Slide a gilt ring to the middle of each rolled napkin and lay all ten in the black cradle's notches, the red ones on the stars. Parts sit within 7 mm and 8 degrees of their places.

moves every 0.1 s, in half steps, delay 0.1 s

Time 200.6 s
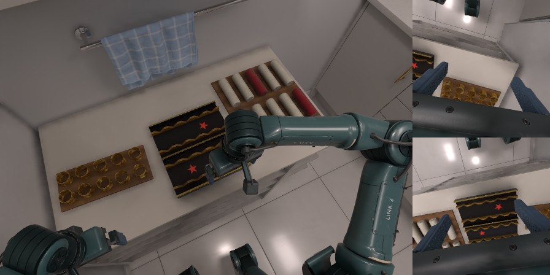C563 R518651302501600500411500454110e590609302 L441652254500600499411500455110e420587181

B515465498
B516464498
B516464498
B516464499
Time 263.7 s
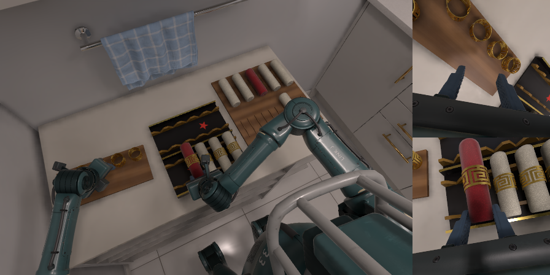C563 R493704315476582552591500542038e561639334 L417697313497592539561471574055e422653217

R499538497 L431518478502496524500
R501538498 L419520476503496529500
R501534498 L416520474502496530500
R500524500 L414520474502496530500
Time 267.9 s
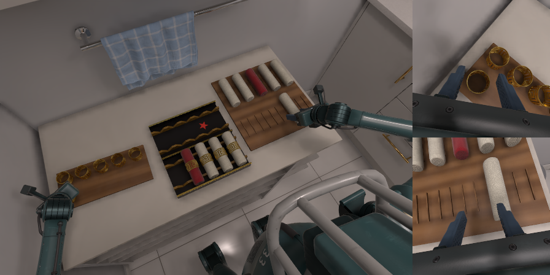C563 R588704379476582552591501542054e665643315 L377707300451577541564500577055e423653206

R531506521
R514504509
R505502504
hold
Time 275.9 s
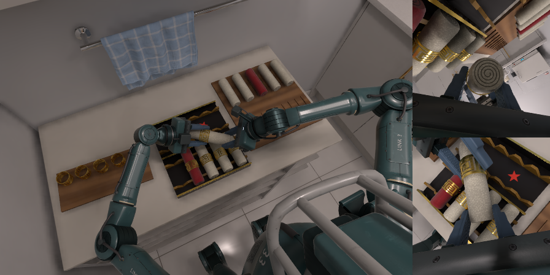C563 R516691342444582512522500598038e620631343 L502691347584548525516433572045e442674260

L511500498
L504500499500500500517
hold
hold
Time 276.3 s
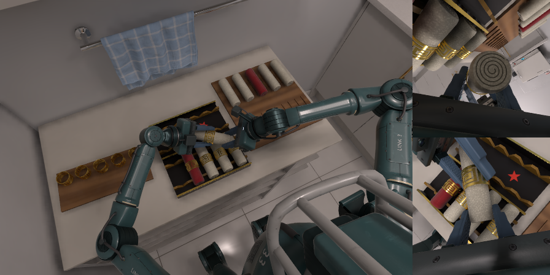C563 R516691342444582512522500598038e620631343 L505691346584548525516433572050e442675260

hold
hold
hold
L489494496499500502500
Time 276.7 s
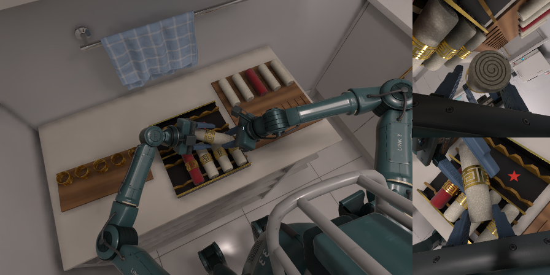C563 R516691342444582512522500598038e620631343 L505691346584548525516433572062e442675260

L475488493501500504500
R495500496500502500500 L451478489503500510500
R490502492500508500500 L429474485504500514500e471468479
R479506480500516500500e464490504 L407480486504500518500e470462477
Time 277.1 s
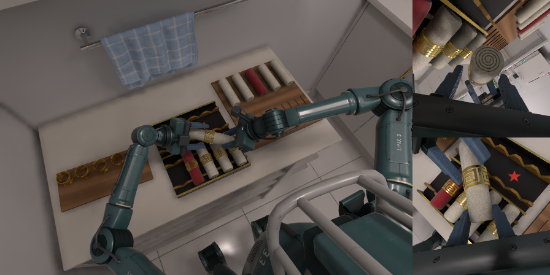C563 R516691342444582513523500597038e620631343 L498688344581552526520433572062e439673258

R468508470500522500500 L395488491504500525500e474462478
R460510464500528500500 L396498495506500530500e479464486
R455512461500532500500 L403506500507500534493
R453512458500534500500 L422512498506500536500
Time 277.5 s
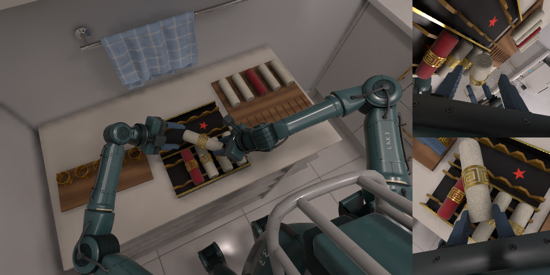C563 R508693336448582523541500591038e609629344 L476686343570565529532435569062e434665254

R453512458500534500500 L440516496508500537500
R455512459499534502500e402506489 L453518496508500537500
R456514457499534502500e399504479 L459518496508500537500
R455514459500534500500 L463516496508500537500
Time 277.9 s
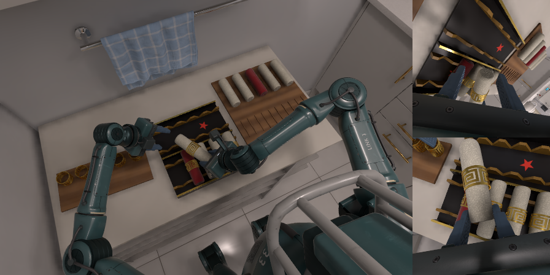C563 R498696327455582536563500578038e589631344 L463690342550580533549442565055e431660251

R456512457500534500500 L463516496508500539500
R454512456500534500500 L463516496508500539500
R454516456502534501500 L463516496508500537500
R454518456502532501500 L463514496507500534500
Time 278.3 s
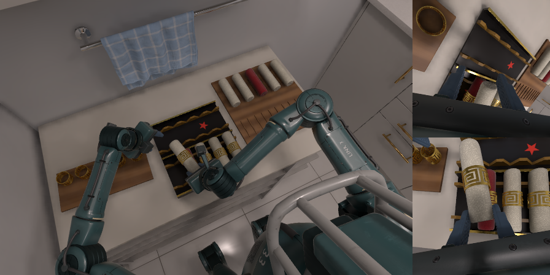C563 R489699317466582546581500559038e568633337 L455693341526589538564455562055e429658248

R458520457499528502500 L468512495506500530500
R468516470499520502500 L478508496505500521500
R481510481500512500500 L487504500504500514500
R493506491 L494502500
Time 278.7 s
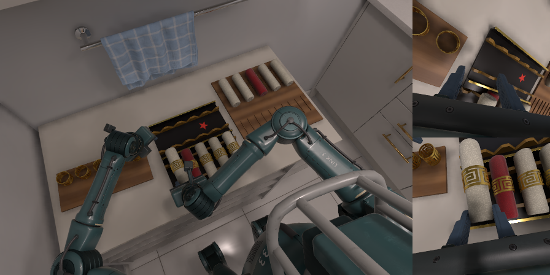C563 R481703309475582552590500543038e552638327 L450696340509590542572465560055e428657245

R497502497
hold
hold
R500506500
R500516500
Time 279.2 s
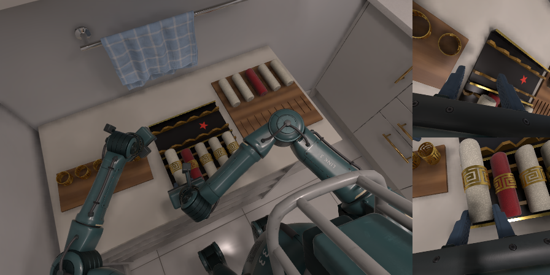C563 R480703309476582552591500542038e550639326 L449696340507590543573466560055e428657245

R501530498502502501500
R499540497e492512493
R499540497500500500500e492516493 Le499494497
R500534500
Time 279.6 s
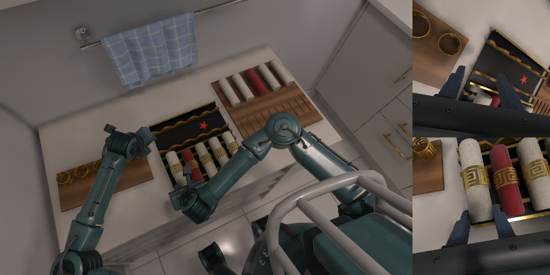C563 R480709308476582553591500542038e549642325 L449696340507590542573466560055e428657245

R502524501
R500516500 L500500500
R500506500
R500502500500500500511
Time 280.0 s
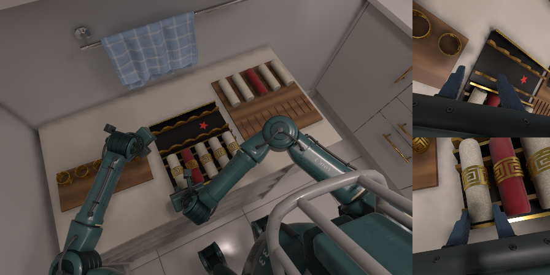C563 R480715308476582552591500542038e548645325 L449696340507590542573466560055e428656245

R500502500
R500502500
hold
hold
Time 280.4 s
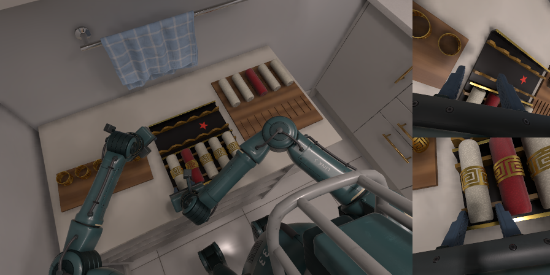C563 R480715308476582552591500542049e548645324 L449696340507590542573466560055e428656245

hold
R500492500 L498502499501500503500
R500482500 L496504501501500504500
R501464503 L494506500502500507500
R502448505500500500506 L491506501501500509500
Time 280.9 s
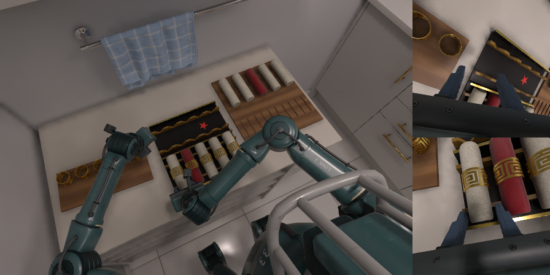C563 R480714308476582552591500542049e548644325 L449696340506590543573467560055e428656245

R512444521 L489508500502500511500
R520452539 L487508502502500511500
R531472562 L487510502502500511500
R540490578 L485510501504500512500
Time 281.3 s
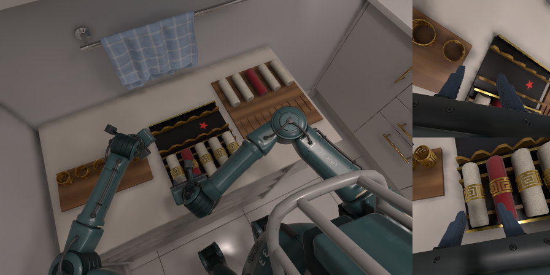C563 R482703313476582552591500542055e553638328 L446698340499590544576472559055e427656244

R547498589 L485510501504500514500
R548502591 L487508502502500513500
R550504592e575490535 L489508502502500511500
R548502591 L487508502502500511500
